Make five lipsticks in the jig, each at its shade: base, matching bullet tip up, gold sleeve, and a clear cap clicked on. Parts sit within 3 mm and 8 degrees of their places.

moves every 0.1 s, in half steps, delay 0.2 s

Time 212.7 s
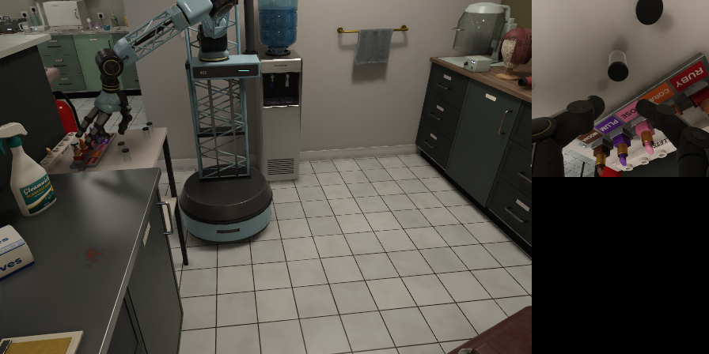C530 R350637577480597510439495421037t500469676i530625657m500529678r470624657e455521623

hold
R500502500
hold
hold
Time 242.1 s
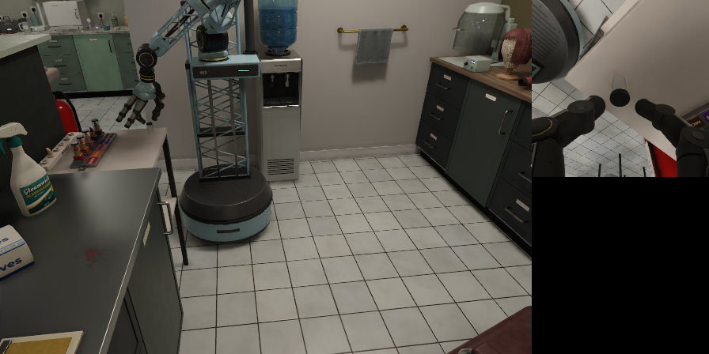C530 R368640627481598509437496422035t500470676i530624657m500528678r470625657e471503639

R498530500t500503500m500498500
R500520500t500506500m500495500
R500510500m500495500
Rt500506500m500495500
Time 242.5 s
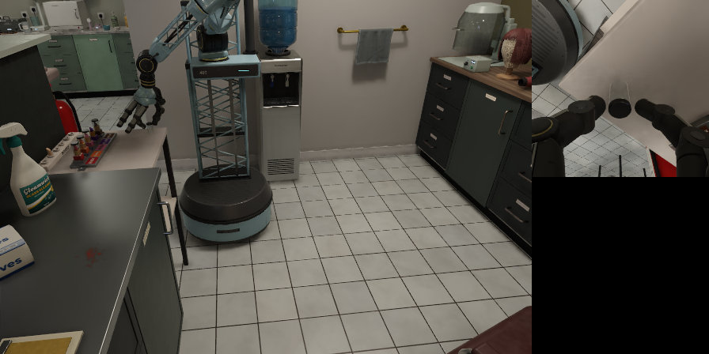C530 R367646628481598510437496422033t500471676i530624657m500527678r470625657e469506636

Rt500505500m500495500
Rt500506498m500492498r500499501
Rt500516494i500496503m500476490r500494505
R498498500t500524489i500493506m500463481r500493506
R496488498t500522490i500493506m500466483r500493506
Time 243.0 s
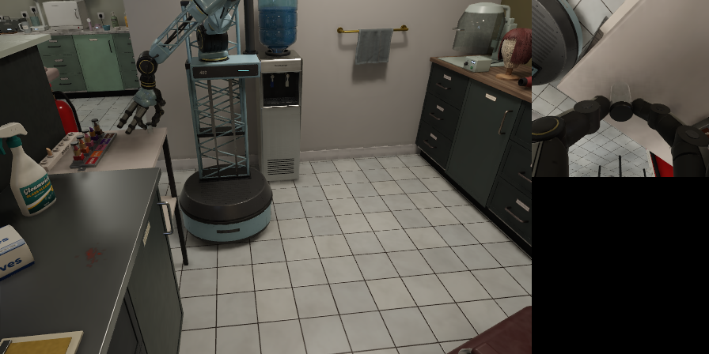C530 R367647628481598510437496422023t500476676i530624657m500523679r470625657e469506635

R487476493i500492506m500467485r500492506
R466462481t500522491i500492506r500492506
R445456469i500492506m500466484r500492506e471496493
R426456458i500492505r500492505e456502484
